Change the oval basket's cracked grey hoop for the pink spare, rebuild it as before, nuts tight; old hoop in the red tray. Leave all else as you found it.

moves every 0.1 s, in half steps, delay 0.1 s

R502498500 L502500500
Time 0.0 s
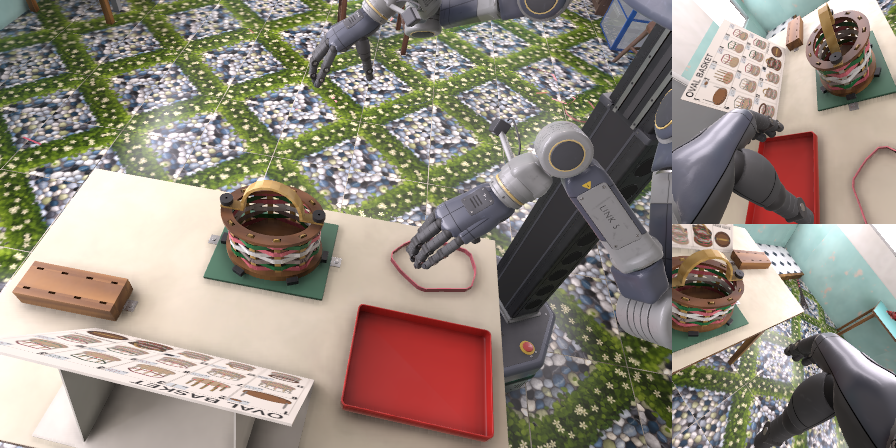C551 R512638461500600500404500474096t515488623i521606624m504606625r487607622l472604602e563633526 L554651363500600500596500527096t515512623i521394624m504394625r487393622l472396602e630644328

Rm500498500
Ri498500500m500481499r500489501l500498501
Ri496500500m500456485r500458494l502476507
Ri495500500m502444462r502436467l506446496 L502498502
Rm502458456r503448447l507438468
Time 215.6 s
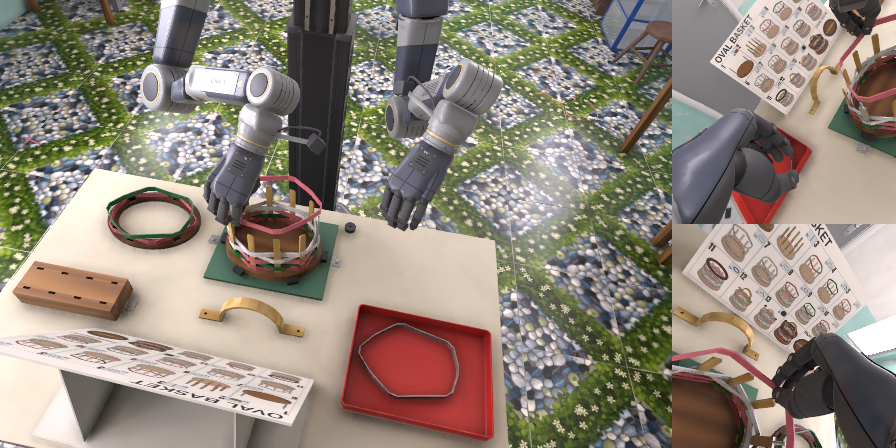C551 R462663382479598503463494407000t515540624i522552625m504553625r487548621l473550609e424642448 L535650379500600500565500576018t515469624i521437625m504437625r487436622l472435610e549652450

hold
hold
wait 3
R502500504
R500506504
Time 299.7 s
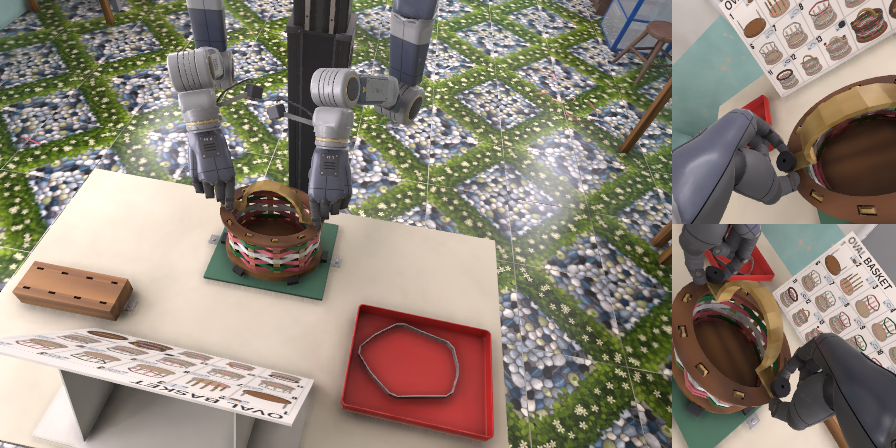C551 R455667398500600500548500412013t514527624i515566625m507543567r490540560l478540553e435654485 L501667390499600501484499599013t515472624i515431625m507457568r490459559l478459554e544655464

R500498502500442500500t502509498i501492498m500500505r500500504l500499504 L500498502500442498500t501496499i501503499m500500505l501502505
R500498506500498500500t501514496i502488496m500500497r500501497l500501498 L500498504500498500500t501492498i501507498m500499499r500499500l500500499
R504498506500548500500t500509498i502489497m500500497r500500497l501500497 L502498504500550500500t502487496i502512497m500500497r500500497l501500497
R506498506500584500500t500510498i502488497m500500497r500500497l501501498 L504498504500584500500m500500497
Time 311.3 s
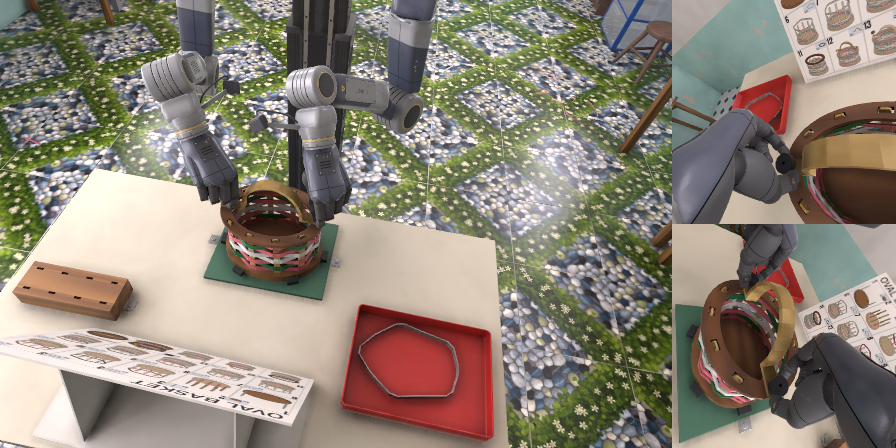C551 R455667398500600500549500413009t514530623i516564625m507543570r490540562l479540556e433654485 L500667389500600501483499599008t516469624i515435625m507457570r490460562l479461556e545655463

R502498504500600500500m500500497l501501498 L502498502498600500500m500500497l500500498
R502498502500594500500t503512497m500500497r500500497l500501498 L500498500498596502500i502513496m500500497r500500497l500500498
R502500500500590500500 L500498500500592502500t499488496m500500497l500500498
R502500500500590500500m500500497r500501497l500500498 L500498500500590502500m500500497r500499497l500499498
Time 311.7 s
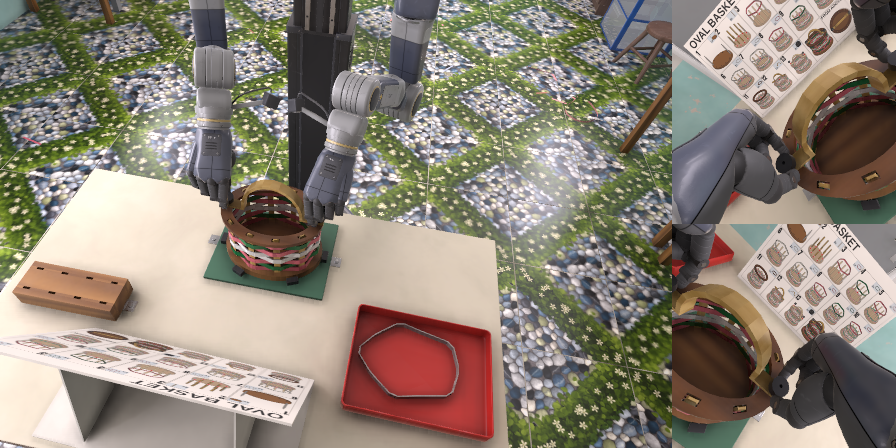C551 R455667399500600501481501402009t514530624i516564625m507543567r490541559l479541554e436655487 L501667390500600501552499585008t516469624i515435625m507457566r491460559l479460554e545655470

R500500500500590502500e440488406 L500498500498588502500
R500498500498580502500 L500498500498578502500t499491498i501508498m500499498r499499498l500499498
R500496498498566502500t504513497i501489497m500501498r499501499l500501498 L498498500498566500500t499493499i501506499r499499499
R502498500500540500500 L498498502500540500500t498491498i501508498l500499499
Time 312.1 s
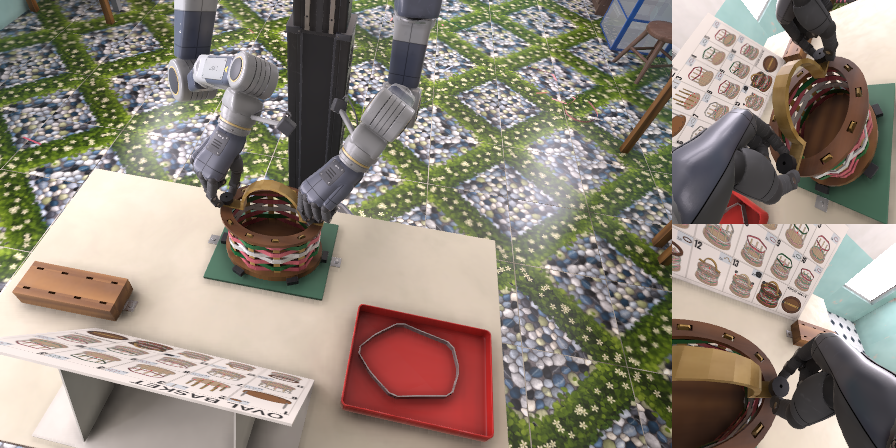C551 R455667398500600500430500429009t513530624i516564625m507544564r490542557l479541552e428652470 L501667389500600500590500543010t517470624i515435625m507456564r490459557l479459551e545654460

R502498500500516500500 Lt497489497i502510497m500499499r500498499
L498498506t497487496i502511496
L498498506500502500500t497486496i502513496
hold
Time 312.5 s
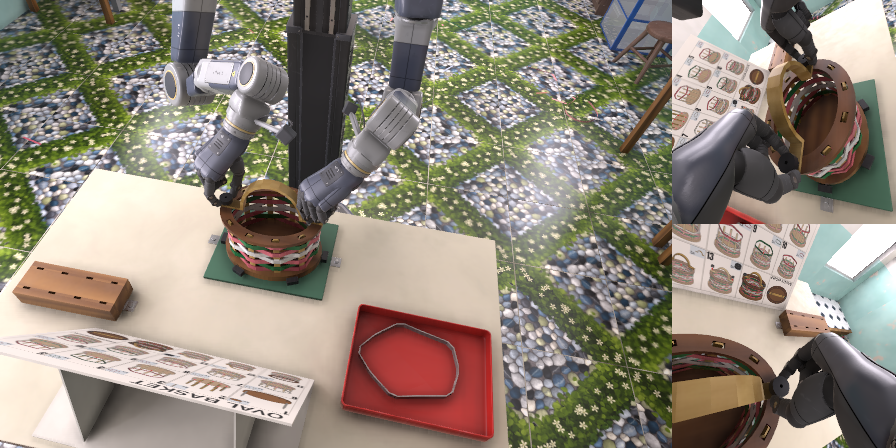C551 R455667398500600500425500434009t514530624i515564625m507544563r490542556l478542551e428651467 L501667389500600500593500537010t517470624i515435625m507455563r490457556l478458551e545654459

hold
Lt496487496
R502498502498498500500t504510497i502490497m500501500r500501499 L498498504500498500500t497489497i502511497
R502498502498486500500t502504499i501496499m500501500 L496498504500486500500t499496499i501504499
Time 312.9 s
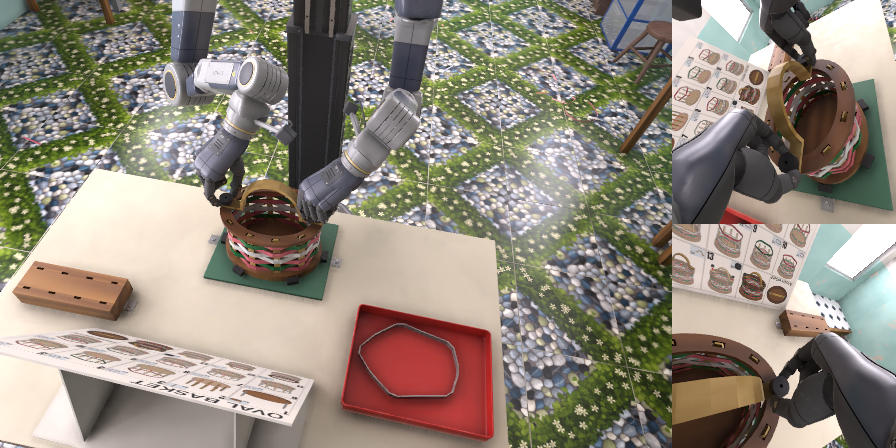C551 R455667398500600500425500433009t514530624i515565625m507544563r490542556l478542551e428651468 L501667389500600500593500537010t517470624i515435625m507455563r490457556l478458551e545654459

R500500500500468500500t500499500i500501500m500499500r500499500 L496500504502470500500t500501500i500499500
R500500502500442500500t500498500i500502500m500499500r500499501 L496500504502444500500t501502500i500498500
R500500502500420500500t499497500i500503500 L498500504500420500500t502502500i500496500
R500500502500410500500 L498498504500408500500t502501500
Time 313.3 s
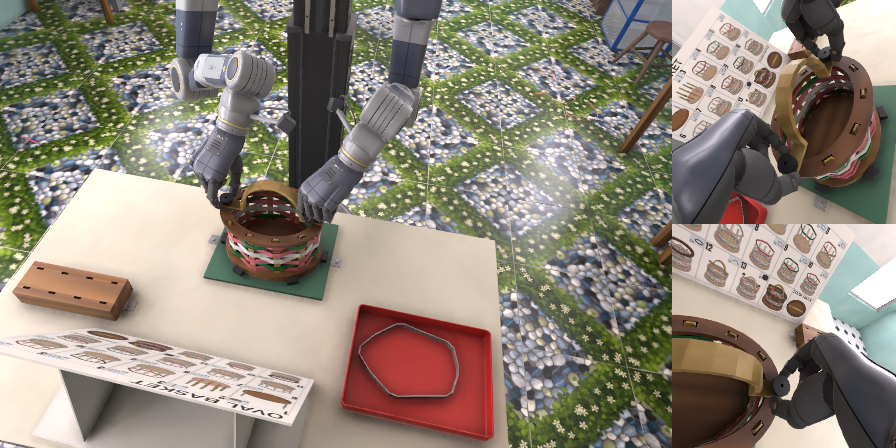C551 R455667398500600501457501410013t514528624i515567625m507544563r490542557l478542551e431654481 L501667389500600501572500570014t517473624i515433625m507455563r490457556l478458551e545655467

R500498502498408500500 L498498502500406498500t500502500i500499500m500500501r500501501l500500501
R500498500498408500500t500501500i500498500 L500498500498406498500t499500500i500501500m500501505r500502504l501502503
R500498500498402500500 L500500500498402500500t498500500m500502507r500501503l501503504
R500498500498398500500t501503500i500497500m499500511r500498509l501497509e452498468 L500500500500398500500t498496500i500502500m499501510r500502509l501502508
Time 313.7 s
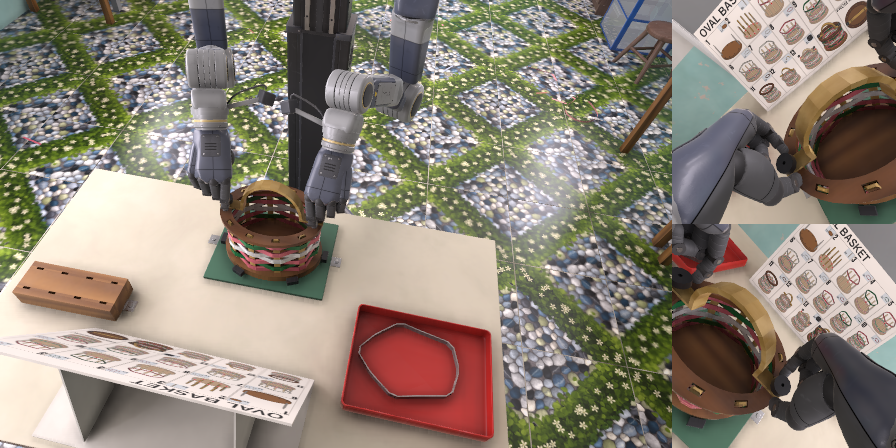C551 R456667398500600501526501403013t514527624i515568625m507544563r490542557l478542551e437654488 L501667390500600501508499600015t517474624i515432625m507456567r490459559l479460554e546655468

R500500500498408500500t501500500i500500501 L500498500500408500500t498496500i500503500l500501506
R498500502500428500500t501505499i501496499r500499507l500498507 L500496502498428500500t499497500i500501500r500501505
R500498504500480500500t501510498i501491498m500501500r500501499l500501499 L500498504500480500500t500493498i501507499m500500499r500499500l500500499
R502498506500534500500t502515496i502485495m500500497r500500497l501500497 L502500504500536500500t501488497i501512497m500500497r500500497l501500497
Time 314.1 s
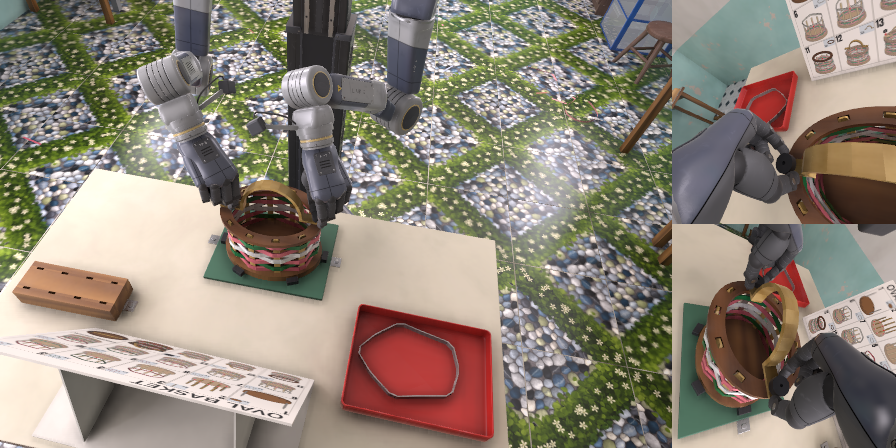C551 R455667398500600500567500425010t515530624i516566625m506544573r490540565l479539559e426653481 L500667389500600500463500593010t515470624i515434625m506456573r490460565l479461559e543654459

R506498506500576500500t501513497r500500497l501501497 L504500504500576500500t502487496i502513496
R506498504500596500500i502486496m500500497r500500497l501501498 L504498504500596500500t501487496i502513496m500500497r500500497l501499497
R502498502500600500500i501488497m500500497l500500498 L502498502500600500500m500500497r500500497
R500498500500598500500t503512497m500500497r500500497l500500498 L500498500498598502500i502514496m500500497l500500498
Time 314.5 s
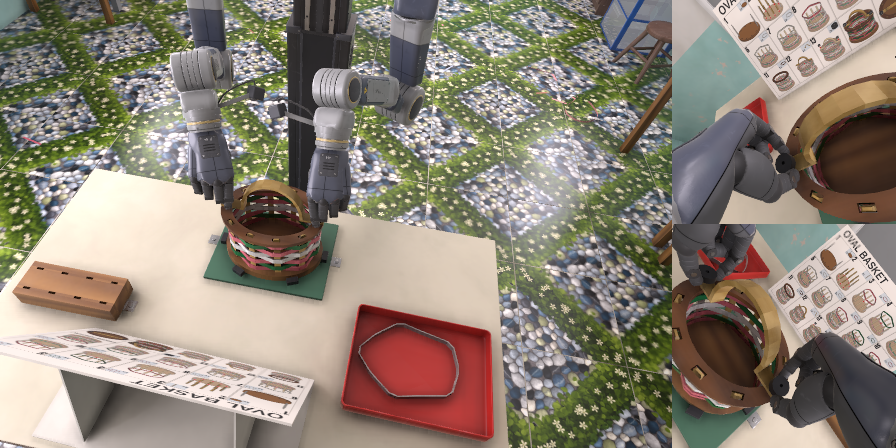C551 R456667398500600501509501400009t513531624i516565625m506544569r490540561l479540555e438655489 L501667390501600501526499597008t516469624i515435625m506456569r490460562l479460555e546655469

R500500500500596502500m500500497r500501497l500500498 L500498498498596502500m500500497r500500497l500500498
R500500500500594502500 L498498500498594502500
R500498500498588502500t503513496m500500497r500501498l500501498 L498498500498586502500t500487496m500500497r500499497l500499498
R500498500498576502500 L500498500500574500500
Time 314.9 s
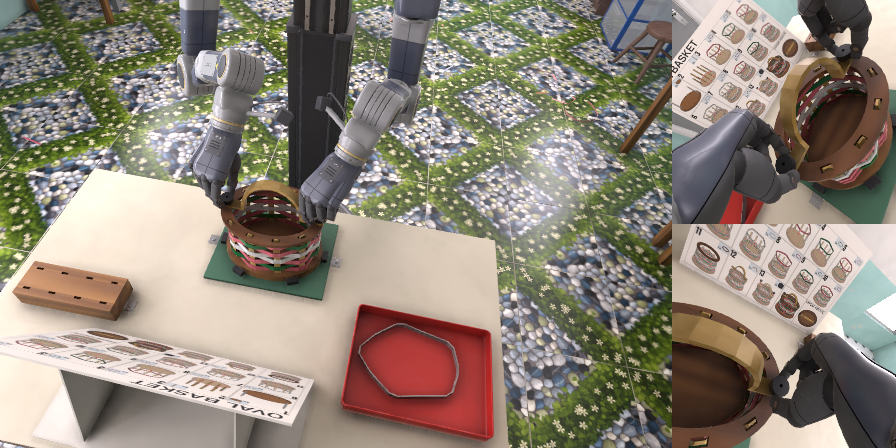C551 R455667398500600500444500417009t514531624i515565625m506544566r490541558l479540553e429653476 L501667389500600500581500559009t516470624i516436625m506456566r491460559l479460553e545655465

R500498500498542500500t502507498i501493498m500500499 L500498502500542500500t499492498i501506498m500500499r500500499
R500498500500492500500t500501500i500499500m500500501r500500501l500499501 L498498504500492500500t498499500i501501500m500500501r500501501l500501501
R500500502502448500500t501499500i500501500m500500502 L498498506500450500500t497501500i501499500m500500502
R500500504502422500500t501498500i500503500 L498498504500422500500t497502500i500498500
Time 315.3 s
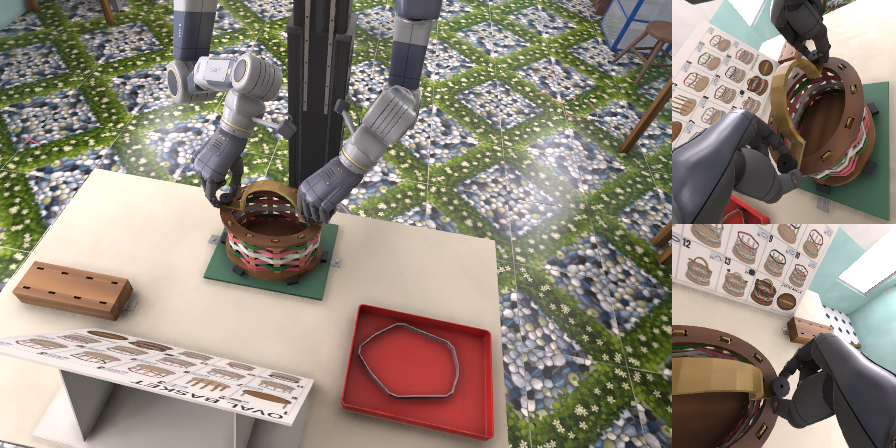C551 R456667398500600501444501417011t514529624i515566625m506544565r490541558l478540553e429653476 L501667389500600500581500558011t517472624i516435625m506456566r491460559l479461553e545655465

R500500502500410500500t500497500i500503500 L500500502500410500500t499502500i499497500
R500498500498406500500 L500500500500408500500
R500498500496406500500t499500500i500499500 L500500500500406500500t500499500i500501500
R500498500498402500500t500501500 L500498500500402500500
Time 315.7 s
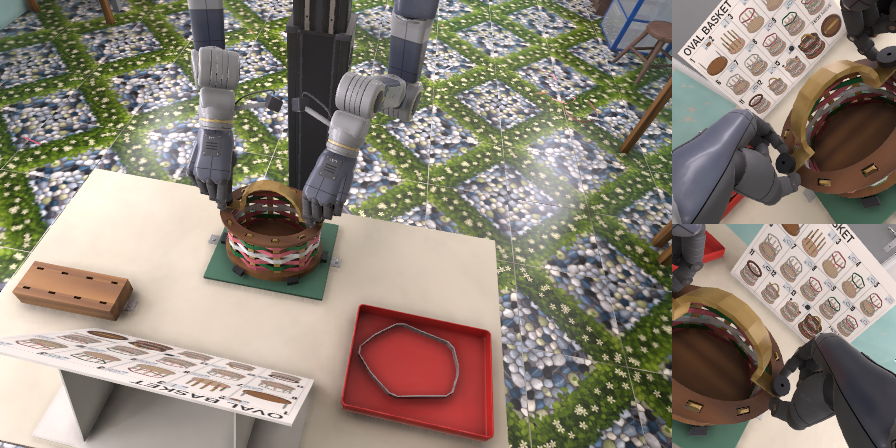C551 R456667398500600501508501400015t514527624i515569625m506544566r490541558l478540553e438655489 L500667390500600501526499597014t516473624i515432625m506456567r491460559l478461553e546655470

R500498500498398500500t501502500i500498500m500500508r500499508l501499506 L500498500500398500500t499497500i500501500m500500508r499500507l500500506
R498500502498408500500t501500500i500499500 L500498500500408498500i500501500m500500507
R498500502500430500500t502505499i501495499m500500506r500500505e436490460 L500498502500428498500t500493499i501506499m500500504r500499504l500500504
R502498504500476500500t501511498i501490498m500500499r500501498l500501499 L502498502500476500500t501489497i501511497m500500497r500499498l501499498
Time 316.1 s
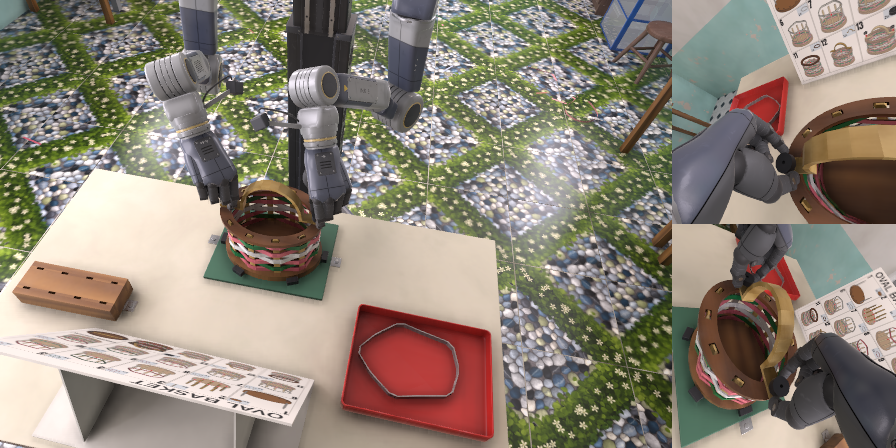C551 R455667398500600500567500426012t515528624i515567625m506544573r490540566l479539559e427653481 L500667389500600501462500592010t515470624i516433625m506457573r490460565l478461559e543654458

R502498506500528500500t502514496i502486496m500500497r500500497l501500497 L504498502500530500500t501489497i501512497r500500497
R504498506500570500500m500500497r500500497l501500497 L506498504500570502500t501492497i501508498m500500497r500500497
R504500504502594500500t502512496i502486496m500500497r500500497l501501498 L504498504500594502500t500490497i501509498m500500497r500500497l500500498
R504498502500600500500t502512497m500500497l500500498 L502498502498600500500t499489497i502511497m500500497l500500498
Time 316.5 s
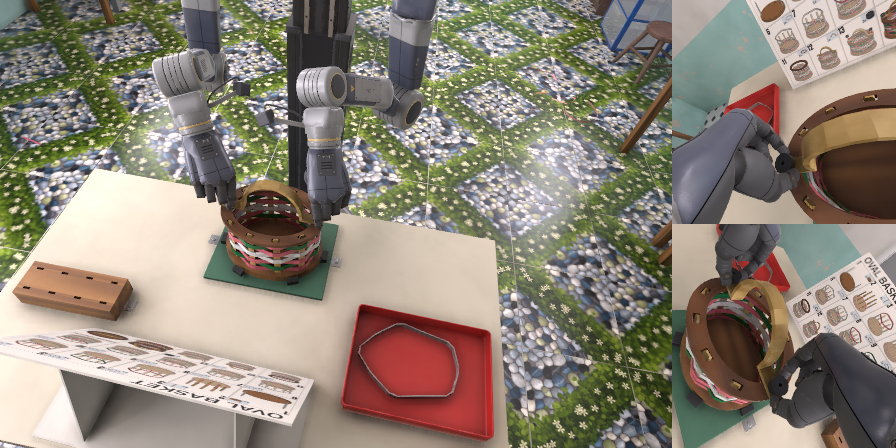C551 R455667398501600500531500405009t514531623i515565625m507544570r491540562l479539556e437654488 L500667390500600502503498600007t517468624i515435625m507457569r490460561l479460556e546655467

R502498500500596502500i502487497m500500497r500500497l500500498 L502498500498596502500t499488497i502513497m500500497r500500497l500500498
R502500502500590502500t504513497m500500497l500500498 L502498498498592502500m500500497r500499497l500499498
R502500500500590500500m500500497r499500497l500501498 L500498498498590502500m500500497l500499498
R502500500500588500500 L500498498498588502500i501510497r500499498l500499498
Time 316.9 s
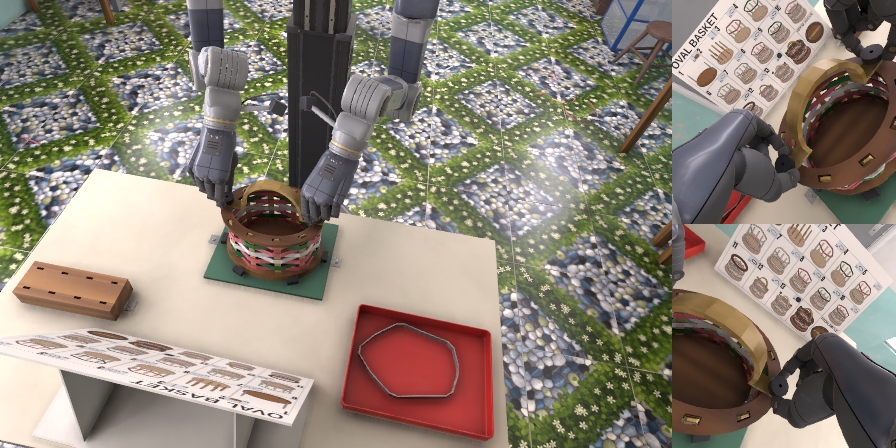C551 R455667399501600500463501407009t513530624i516564625m507544566r490540559l479540553e433654483 L500667390501600501567499575007t517469624i516437625m507457565r490459558l478459553e545655468

R502498498500578502500m500500497r500501498l500501498 L500498496498578502500t499486495m500499498r500499498l500499498
R502498498500560502500t504510497i501491497m500500498r500501499 L500498500500560502500t498489497i501508498m500499499r500499499
R500498498500512500500t501504499i500497499m500500501r500500501l501500500e490494476 L498498502500512502500t497496499i501503499m500500501r500500501l500500501
R500498502500464500500t501499500i500501500l500499501 L498498504500464502500t496501500i501501500
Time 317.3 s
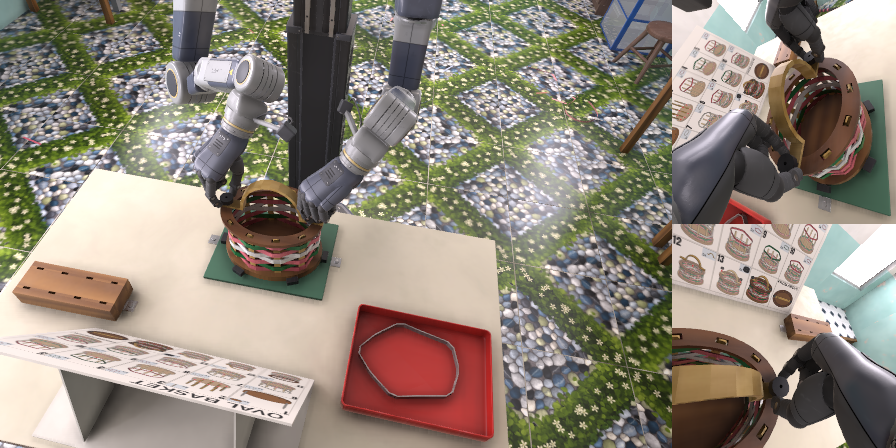C551 R455667398500600500431500427010t512530624i516565625m507544564r490541557l479541551e428652470 L501667389500600500589500546009t520470624i515435625m507456563r490458557l478458551e545654461

R500500504500432500500t501498500i501502500 L498500504500434500500t496502500i501499500
R502500504500416500500t500497500i500503500 L500500502500418500500t498503500i500497500
R502498500498410500500i500502500 L500500500500412500500t500503500i500496500
R502498498498410500500t500498500 L500498500500410500500
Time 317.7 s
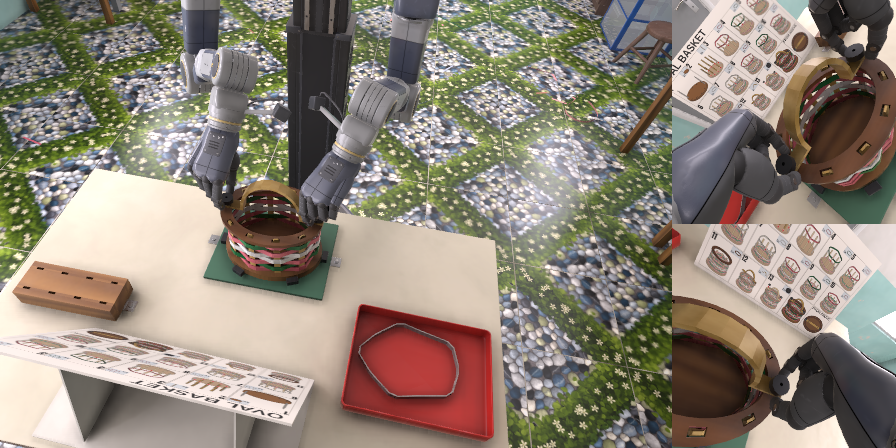C551 R456667399501600501482501402014t513527624i516568625m507544566r490540558l478540553e435654487 L500667390500600501551499586013t517473625i516433625m507456565r490459558l478459553e545655470

R500498500498408502500t501500500i500499500 L500498500500408500500t500501500i500501500m500500502r500501502l500500501
R498500502498402500500i500498500m500500502r500500502l501500502 L500500500500402500500t499500500m500500506
R498500500498402500500t502504500i499496500m499500509r500500508l501499507 L500498500500400500500t498496500i499504500m499500509r500501508l501502507
R498498502498416500500t502501500i500498500r500500507e426490454 L500498502498414498500t498497500i499501500
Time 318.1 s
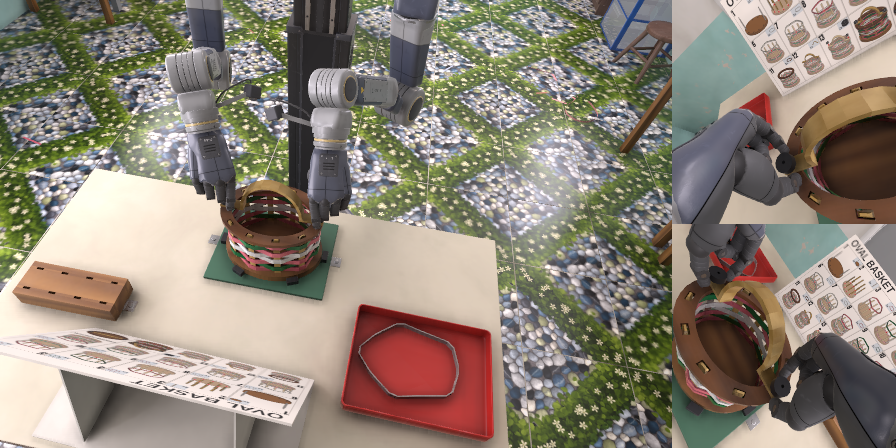C551 R456667398500600500551500414013t514527624i515567625m507543568r490540561l479539555e432654485 L500667389499600501482499598014t516473625i516433625m507457570r490460561l478459555e544654463

R500498504500446500500t501504499i500496499m500500505l500500504 L500498502498446498500t499493498i500505498m500500503r500500504l501501504
R500500504502498500500t501509498i501491498m500500498r500501498l500501499 L502498502500498500500t501490497i502510497m500500497r500499498l500500498
R504500504502546500500t501510498i501489497r500500497l501500497 L504498504502548502500r500500497l501500497
R504498506500582500500t501506499i501493498m500500497l501500497 L504498504500582502500i501508498m500500497r500500497
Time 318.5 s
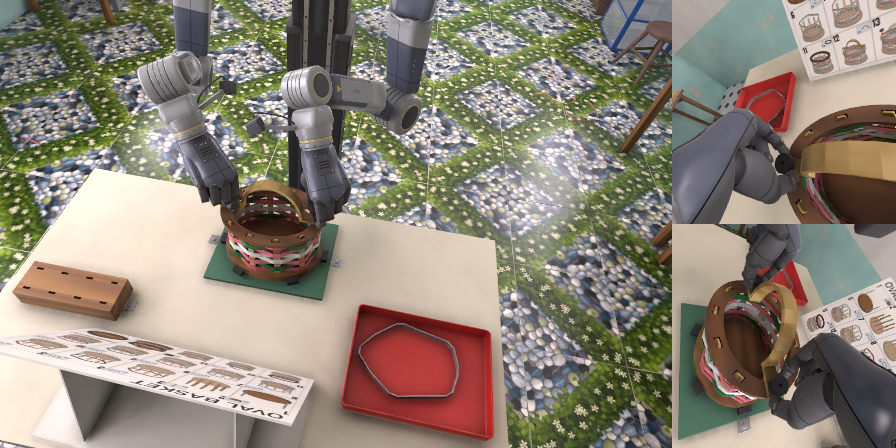C551 R455667398500600500561500421010t515530624i515565625m506543572r490541564l479539558e426653482 L500667389500600501469499595009t515469624i516435625m506457571r490460564l479460558e543654459

R504498506500598500500t502507498i501493498m500500497r500500497l501501498 L502498502500598500500t500492498i501508498m500500497r500500497l501499498
R502498502500600500500t502509498i501492498m500500497l500500498 L502498502498600500500t500491498i501510498m500500497l500500498
R502500500500596502500t503511497i501490497m500500497r500500497l500500498 L500498500498596502500t499489497i501512497m500500497r500500497l500500498
R502500500500594502500t503512497i501489497m500500497r500500497l500500498 L500498500498594502500m500500497r499500497l500500498
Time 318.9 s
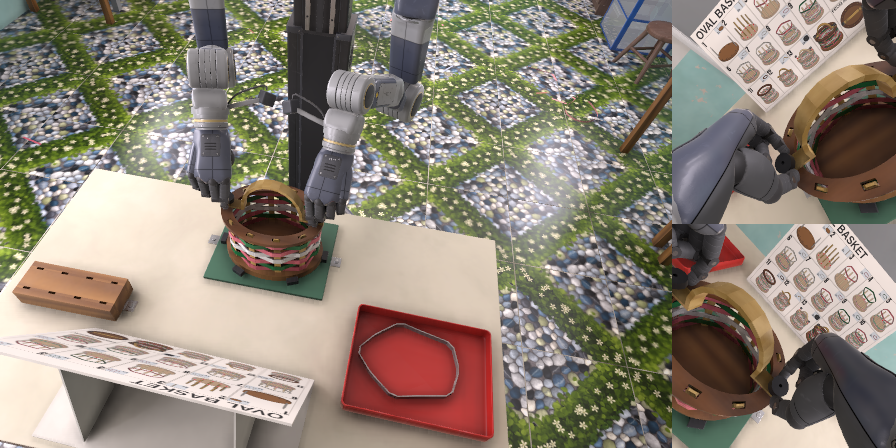C551 R455667399501600501496501400010t514529624i515564625m506543568r490541561l479539555e438654489 L501667390500600501538499593008t516469624i516435625m506457568r491460561l479460555e546655470

R500500500500594502500t504513497i502488497m500500497l500501498 L500498498498594502500t500487496i502513496m500500497l500499498
R500498498498586502500i502489497m500500497r500501497l500501498 L498498500500586502500t500486496i502512497r500499498l500499498
R502496498498574502500l500501498 L498498500500572500500t500486496m500499498r500499498l500499498
R502498500498550500500m500501498 L498498502500548500500
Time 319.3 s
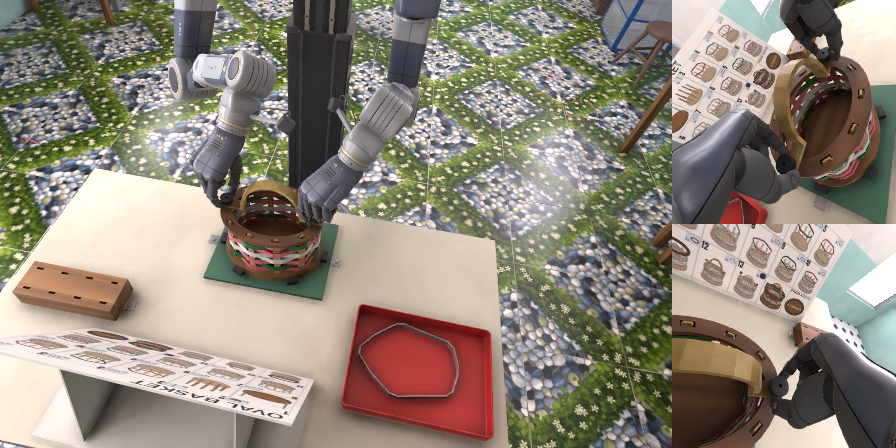C551 R455667398500600500437500423009t514530624i516564625m506543565r490541558l479540552e428653475 L501667389500600501586500551009t518470624i515436625m506457564r490459558l479459552e545654464

R502498500498522500500r499501499l500501499 L498498504500522502500t496486496r500499499l500499499
hold
hold
Lt493486496m500499499r499499499
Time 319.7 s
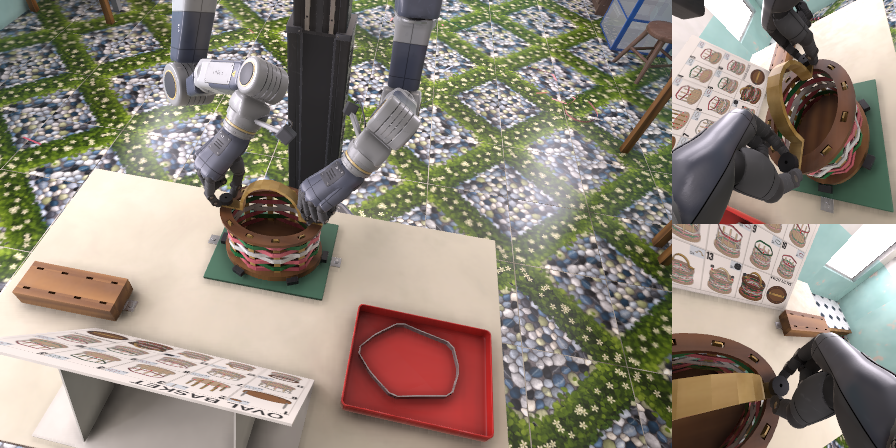C551 R455667398500600500425500434009t513530624i515565625m506544563r490542557l478541551e428651467 L501667389499600500593501538009t520470624i515435625m506456563r490458557l478458551e545654459

Rm500501499r500501499 Lt493487496
R502498500500490500500t502506499i500494499 L496498506502492498500t497494498i501506498
R502500500500474500500t500499500i500501500m500499500r500499500 L496500506502478498500t501500500i500499500m500501501r501501500
R502500500500450500500t500498500i500502500m500499501r500499500 L494500506500454500500t502502500i500498500
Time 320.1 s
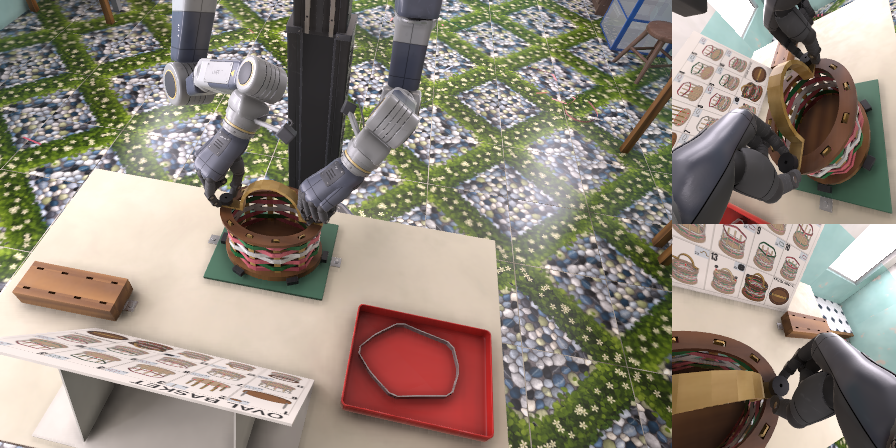C551 R455667398500600500431500428011t513530624i515565625m506545562r490542556l478541551e428652470 L501667389500600500589500545011t518471624i515435625m506455563r490458556l478458551e545654461

R502500502500426500500t500497500i501503500 L496500504500426500500t502502500i500496500
R500500502500412500500 L498500504500412500500t502502500i500496500
R500498502498408500500t500498500i500501500 L500498504500408500500
R500496500496408500500t500501500i500499500 L500498502500408500500t498500500i500501500m500501505r499500503l501502502
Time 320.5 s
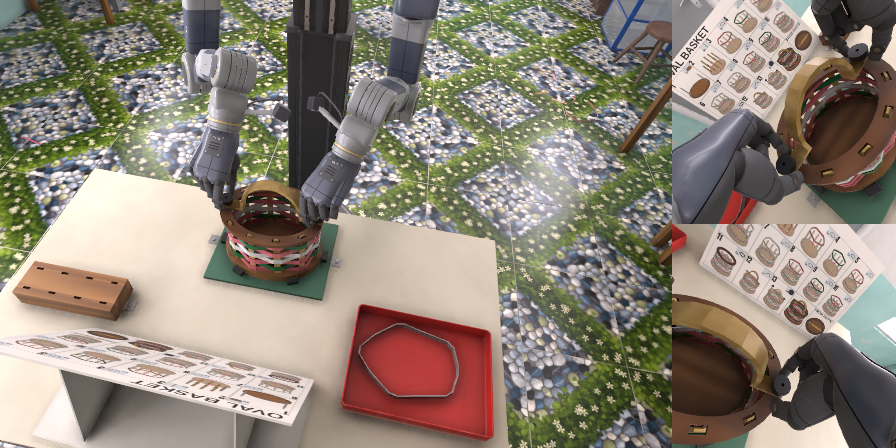C551 R456667398500600501485501401015t513527624i516569625m506544563r490542556l478541551e436654488 L500667390500600501548500588015t520474624i515431625m506456563r491459556l478458551e546655471

R500498500498404500500t501500500i500498500m500500502r500500502l500499501 L500500500500404500500t497500500m500501507r499501504l500501503
R498500500500398500500t502501501i500498500m500499507r500499506l501498506 L498500500500398498500t495498500i500501500m500500510r499501509l500502508
R498500500498404500500t502501500m500499510r500499509l501498508 L498498500500404498500t497496500i500504500
R498498502498418500500t501506499i500494499m500500507r500499506l501499506 L500498500500418500500t498498500i500502500r500500505l501501505e482494432
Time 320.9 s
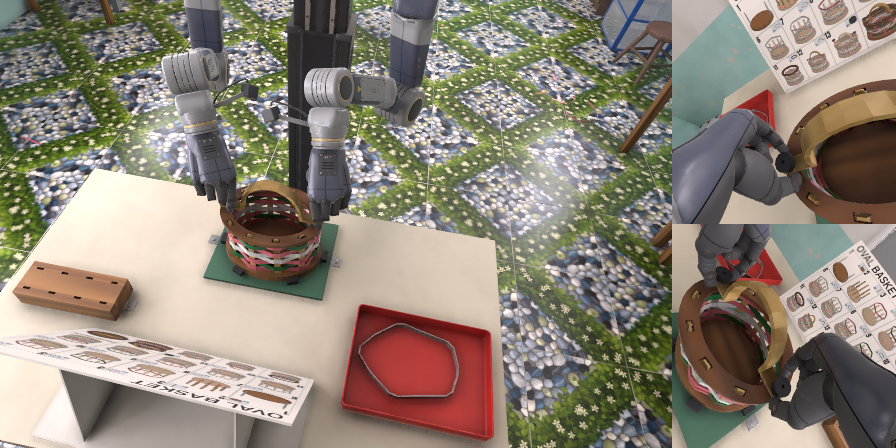C551 R456667398500600500554500416013t515527624i515567626m506543570r490540562l479539556e432654484 L500667389500600501478499598013t516472624i515432625m506457573r490460564l478461558e544654463

R500498504500464500500t500503500i499496500m500501505r500500504l500500504 L502498502500464500500t500494498i501507498m500500499r500499500l501500500
R502498504500520500500t500505499i500495499m500501501l500500501 L504498502500520500500t501490497i502511497m500500497r500500497l501500497
R504498506500566500500t500509498i501490497m500500498r500500498l500500498 L504498506500566502500t501488496i502512496
R504500504500592500500t501514496i502486496 L504498504500592502500t500488497i501512497m500500497r500500497
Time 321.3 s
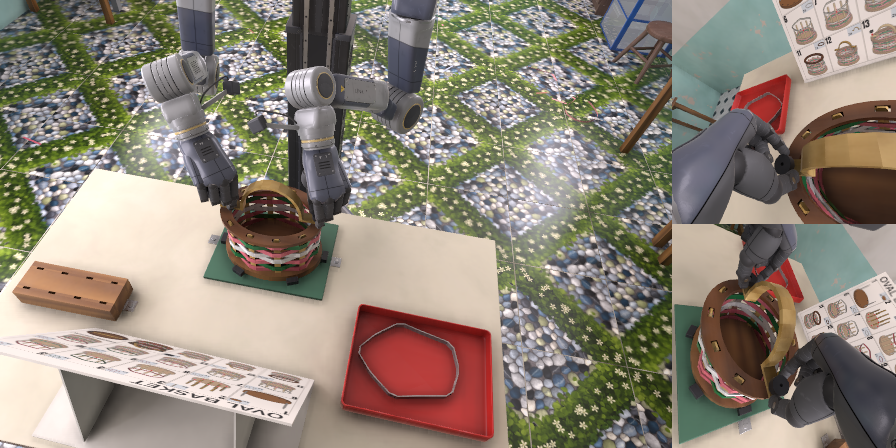C551 R455667398500600500556500417010t515529624i515566626m507544573r490540566l479539559e430654483 L500667389500600501476499597008t516469624i516435625m507456572r490460564l479461557e544654460

R502500502500598500500t502512496i502488496m500500497r500500497l501501497 L504498502498598500500m500500497r500500497l501499498
R500498502500594500500t503513496i502487496m500500497r500500497l501501497 L502498500498594500500m500500497l501499498
R500500502500592500500i502486496m500500497 L502498498498592502500m500500497r500500497l500499498
R500500500500590502500m500500497r500500497l500500498e438496432 L502498498498592502500m500500497l500500498
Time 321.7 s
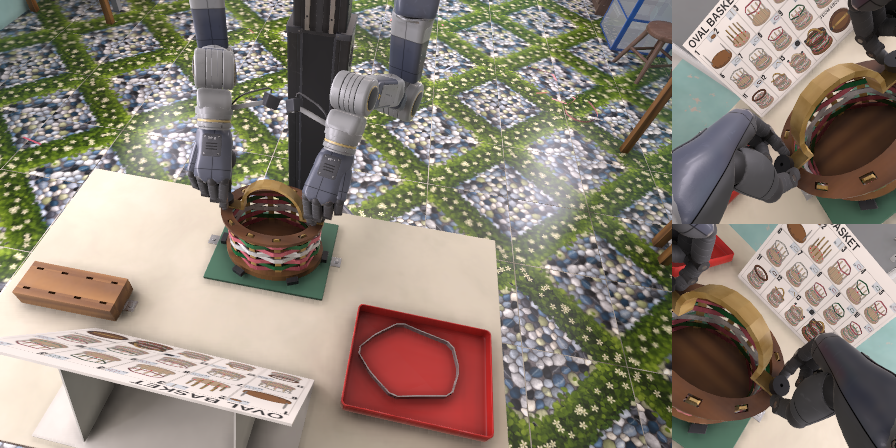C551 R456667399501600500480500402009t514530624i515564625m507544569r490540561l479540555e437654488 L500667390500600501552499586006t518468624i515437624m507456568r490460560l479460554e546654470

R500498500500588502500i502487496m500500497r500501497l500500498 L504498498498588502500m500500497r500499497l500500498
R498498498500580500500t503514496m500500497l500500498 L502498496498578502500
R500498498500564500500t502512497i501490497r500500498 L500498498500564502500t497492497i502508497m500500498l500500499
R500498500500518500500t501505499i500496499m500500501r500499500l500500501 L500498502500518502500t496496499i501504499m500500501r500500501
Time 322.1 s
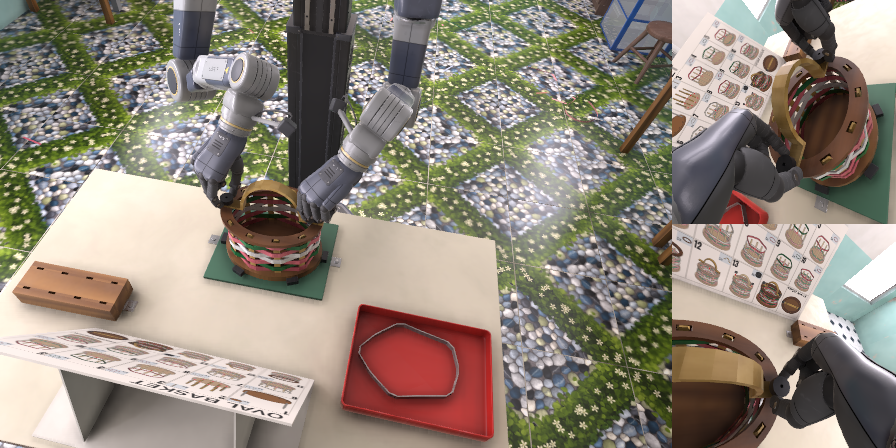C551 R456667398500600500430500428009t513530624i515564625m507544566r490541558l479540553e427652469 L501667389500600500590500544008t522469624i515436625m507456565r490459557l479460552e545654461

R500498502500468500500t501499500i500501500r500499502 L498498504500468500500t496500500i500501500r500501501l500500501
R500500506502432498500t502498500i500502500 L498498506500434500500t496501500i500499500
R500500504502416500500t501497500i500503500r500500501 L500498502500418500500t498502500i500498500
R500498502500412500500 L500500500500412500500t499502500i500498500
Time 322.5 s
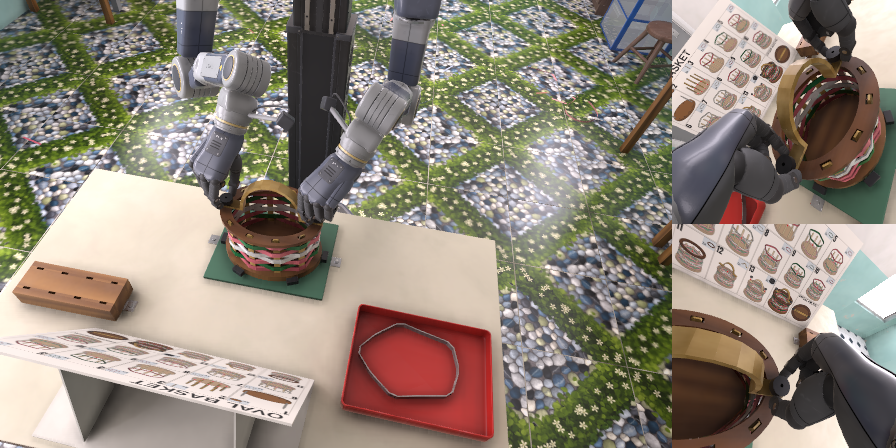C551 R455667399500600501464501407013t514528624i515567625m507544567r490540560l478540554e431654482 L500667390500600501565500576011t518471624i515434625m507456566r490460559l478460553e545655469

R502498500498410500500 L500500500500412500500
R502498500498408500500t500501500i500498500 L502498500500410500500i500501500m500500501r500500501l500500501
R500500500498402500500t500501500m500500501r500500501 L502498500500402500500t499500500m500500502r500500502l500500502
R498500500498400500500t501504500i500496500m499500507r500500506l501499505 L500500500500400498500t497500500i500499500m499500508r500500507l501501506
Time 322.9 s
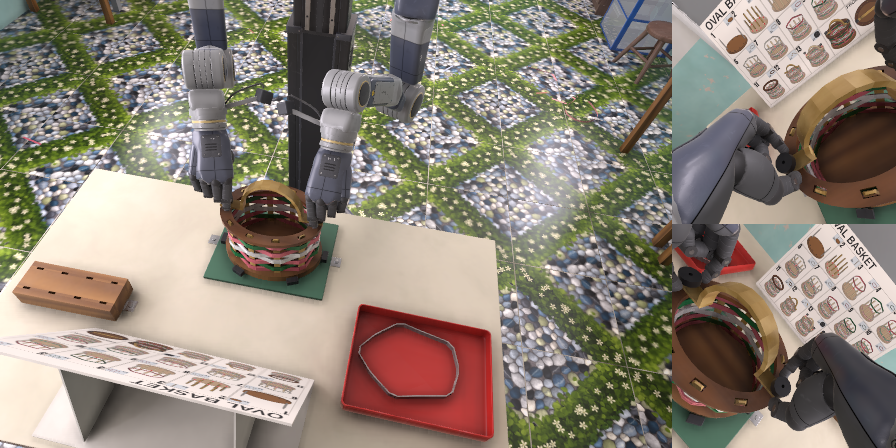C551 R456667398500600501523501403014t514527624i515568625m507544567r490540560l478540554e437654489 L500667390499600501512499599013t518472624i515432625m507456567r490460559l478460554e546655470

R498498502498414500500t501502500i501497500e426490456 L498498500500414498500t498496499i501504499m499500506r500500506l501501505
R498498502500442500500t501508498i501493498m500500503r500501503l500500503 L500498502498440500500t499491498i501509498m500500502r500499502l501500501
R500500504502492500500t501512497i502489497m500500497r500500497l500500498 L502498502498492500500t501486496i502514496m500500497r500500497l501500497
R504500506500542500500t501512497i502488496m500500497r500500497 L502498504500544500500t501490498i501510498r500500497l501500497
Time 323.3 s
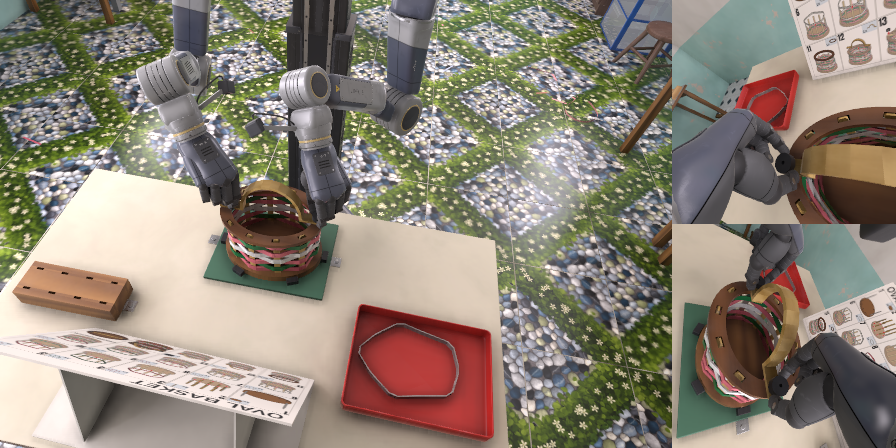C551 R455667398500600500568500427010t515530624i516565625m506544573r490540565l479539559e425653481 L500667389500600500460500592009t515470624i516435625m506457572r490460564l479461558e543654458

R504500506500580500500t501512497i502487496m500500497r500500497l501501497 L504498504502580502500m500500497r500500497l500500498
R504500504500598500500m500500497r500500497l501501498 L504498504500598502500i501509498m500500497r500500497l500500498
R502500502500600500500t503512497m500500497l501501498 L502500500498600500500t499490497i501512497m500500497l500500498
R500500502500596500500i501488497m500500497r500500497l500500498 L502500498498596500500m500500497r500500497l500499498
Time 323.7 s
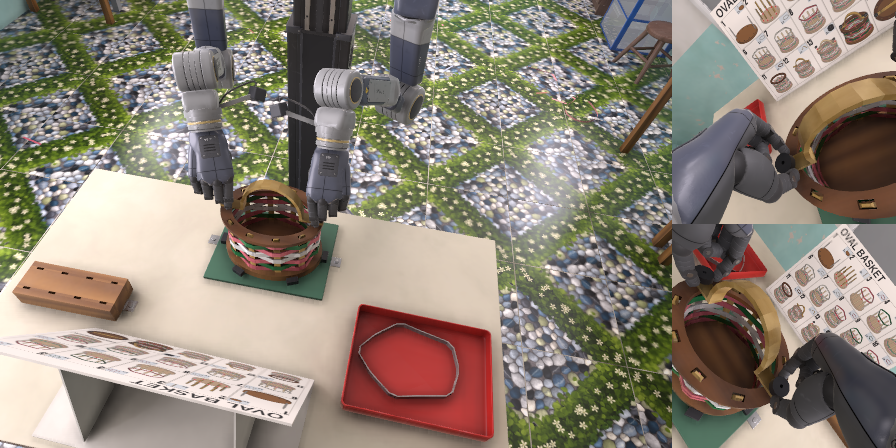C551 R456667398500600500507500400009t513530624i516564625m506544568r490540560l479540555e438654490 L500667390500600501528499596008t516469624i516435625m506457567r490460560l479461554e546654470

R500500500502594500500 L500498498500594502500t500487496i502513496m500500497l500499498
R500500500500594502500t504512497m500500497r500501497l500500498e438492412 L500498500500594502500m500500497r500499498l500499498
R500498498498588502500 L500500500498586502500
R500498498498576500500 L500498500498572502500t500486496m500499498l500499499
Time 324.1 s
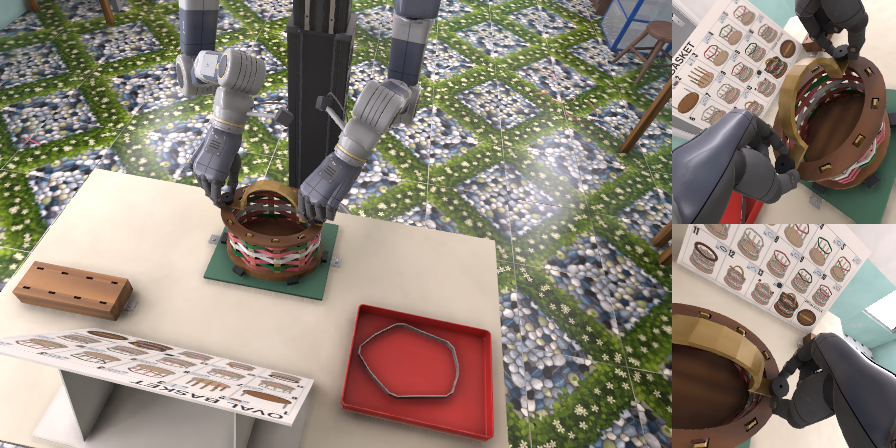C551 R456667398500600500443500418009t514530624i516563625m506544565r491541557l479540552e429653475 L501667389500600500582500557008t518470624i515436625m506457564r491459557l478459552e545655464

R500498500500538500500t502507498i501494498 Lt498493498i501506498m500499500
R502498500500486502500t501500500i501500500m500500501r500499501l500500501 L498498504502488500500t496499500i500501500m500500501l500500501
R500500502500444500500t501498500i500501500 L496500506502446500500t496501500i501499500l500501501
R500500504502420500500t501497500i500503500 L498500504500420500500t497502500i501498500r500501501
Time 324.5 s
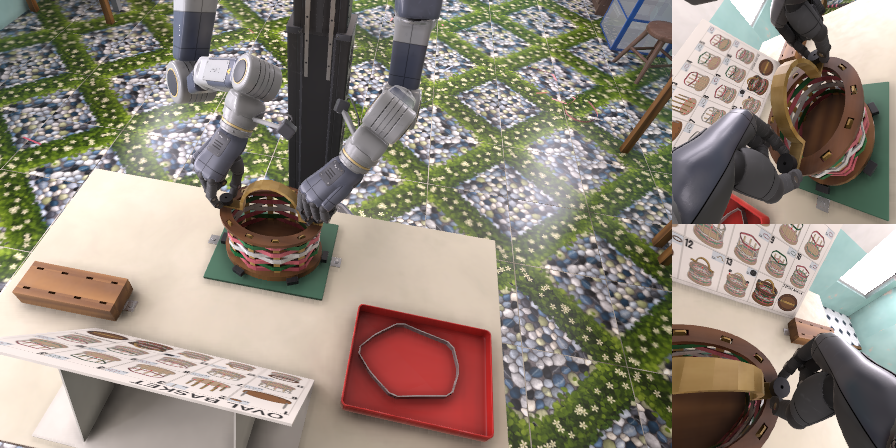C551 R456667398500600500445500417011t514528624i516565625m506544565r491540558l479540553e429653476 L500667390500600501580500560011t517472624i515435625m506456564r491459557l478459552e545655465

R500500504500410500500t500497500 L500500502500410500500t499502500
R502498500498406500500 L500498500500408500500i500498500
R502498500498406500500t500501500i500498500 L502498500500406500500t500499500i500501500
R500500500498402500500 L502500500500400498500
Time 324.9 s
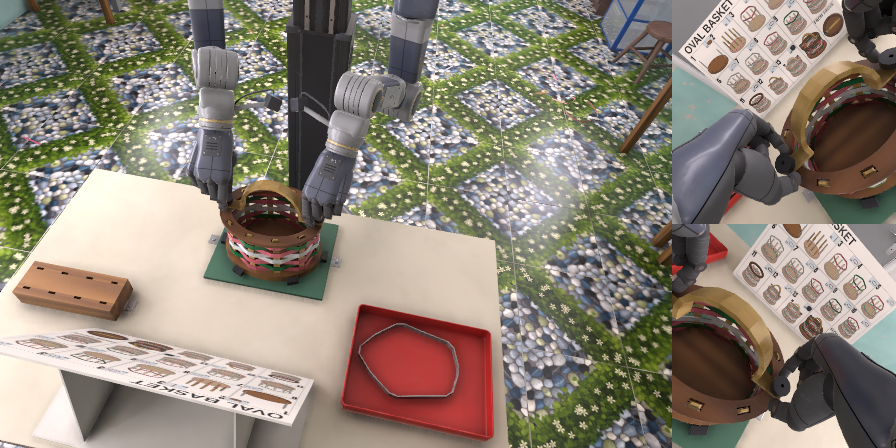C551 R456667398500600501510501401015t514526624i516567625m506544565r491540558l479540553e437655489 L500667390499600501525499597014t516473624i516432625m506456564r491460558l478460553e546655470

R498500500498398500500t501503500i499499500m500500509r499500508l500499507 L500500500500398498500t499497500i499498500m500500510r499500508l501501507
R498498502498410500500t501501500i500499500e432492456 L500498500498410500500t499497499i500502499
R498498502500432500500t501506499i501494499m500500506r500501505l500499504 L500498500498432500500t499492498i500507498m500500506r500499504l501500504
R500500504500482500500t501511497i501489497m500501498r500501498l501501498 L502498502500482500500t500488496i501513497m500500497r500499498l500499498
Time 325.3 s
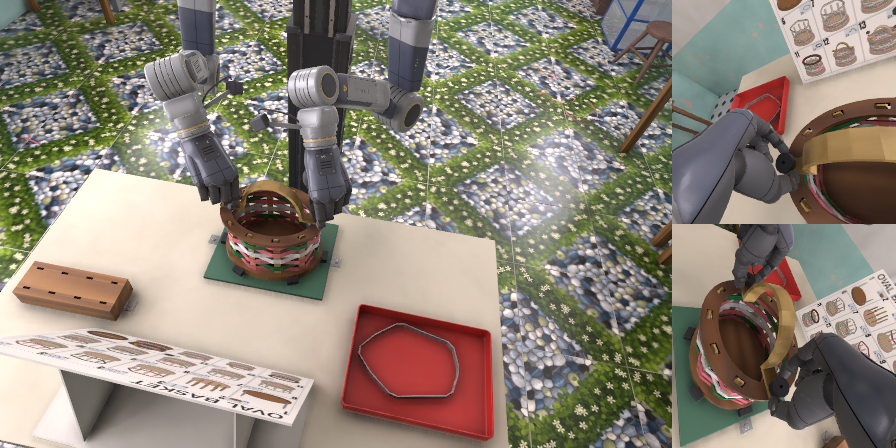C551 R455667398500600500568500426012t515528624i516566625m506543573r490540565l478539559e426653481 L500667389500600500461500592010t515470624i516433625m506457573r490460565l479461559e543654459

R504500504500534500500t501513497i502486496m500500497r500500497 L502498504500534500500t501488496i501512497m500500497l501500497
R504498506500574500500m500500497r500500497 L504498504500574500500t502488497m500500497r500500497l501500498
R504498506500594500500t502512497m500500497r500500497l500500498 L504498504500596500500m500500497r500500497l501499498
R502498504500600500500m500500497l500500498 L502498502500598502500t500489497i502512497l500500498
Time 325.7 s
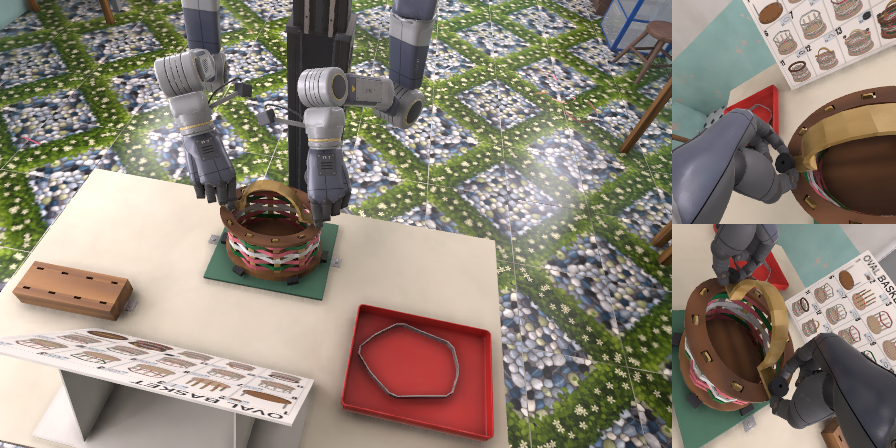C551 R455667398500600500529500404009t513530624i516564625m507544569r490540562l479540556e437654489 L500667390500600501506499600008t516468624i515434624m507457569r490460561l479460556e546655468

R502500500500596500500t504512497m500500497r500500497l500500498 L500498500498594502500m500500497r500500497l500500498
R502500500500592500500m500500497r500501497l500501498 L500498500498592502500m500500497r500499497l500500498
R502500500500590500500 L500498500498590502500
R502500500500588502500m500500497r500501498l500501498 L498498500498586500500t500491497i502509498m500499498r500499498l500499498
